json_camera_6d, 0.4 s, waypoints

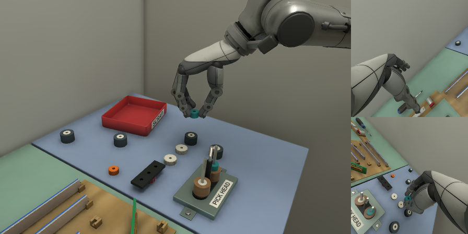R 40 -14 549, -7 88 47, -97 -17 16, 13, tips 16 36 134, 25 65 135, 6 66 135, -11 61 131. L -333 15 186, -5 88 47, 74 35 -58, 104, tips 9 10 133, 25 -112 135, 6 -113 135, -11 -113 131. Base. Camera 1220, 5 -88 -48
{"right": {"position": [0.040, -0.014, 0.549], "rotation": [-0.220, 0.445, -0.868, -0.973, -0.165, 0.162], "gripper": 0.013, "thumb": [0.016, 0.036, 0.134], "index": [0.025, 0.065, 0.135], "middle": [0.006, 0.066, 0.135], "ring": [-0.011, 0.061, 0.131]}, "left": {"position": [-0.333, 0.015, 0.186], "rotation": [0.674, -0.319, 0.666, 0.737, 0.355, -0.576], "gripper": 0.104, "thumb": [0.009, 0.010, 0.133], "index": [0.025, -0.112, 0.135], "middle": [0.006, -0.113, 0.135], "ring": [-0.011, -0.113, 0.131]}, "base": [0.000, 0.000, 0.000]}

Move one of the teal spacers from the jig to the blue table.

{"right": {"position": [0.031, -0.018, 0.633], "rotation": [-0.291, 0.438, -0.851, -0.954, -0.201, 0.222], "gripper": 0.000, "thumb": [0.016, 0.040, 0.133], "index": [0.025, 0.063, 0.134], "middle": [0.006, 0.065, 0.134], "ring": [-0.011, 0.061, 0.131]}, "left": {"position": [-0.333, 0.015, 0.186], "rotation": [0.674, -0.319, 0.666, 0.737, 0.354, -0.576], "gripper": 0.104, "thumb": [0.009, 0.010, 0.133], "index": [0.025, -0.112, 0.135], "middle": [0.007, -0.113, 0.135], "ring": [-0.011, -0.113, 0.131]}, "base": [0.000, 0.000, 0.000]}
